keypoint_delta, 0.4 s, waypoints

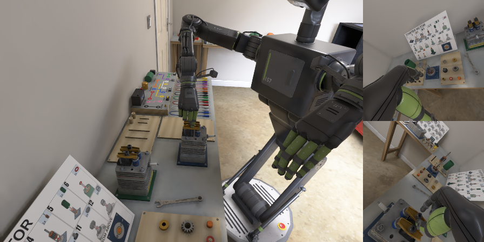R 51 470 684, 0 100 -1, 5 -1 -100, 8, tips 15 30 124, 15 64 126, 6 44 72, -10 41 65, -21 40 58. L 260 313 328, 0 100 0, 90 0 43, 96, tips 15 12 123, 21 -106 124, 4 -106 125, -13 -107 122, -28 -104 102. Base. Camera 652, 1 56 83, 100 -2 0

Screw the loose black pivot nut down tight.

R499503501485500494516500506t500500500i499499500m501500501r500500500l500500501 L500500501 B500500500
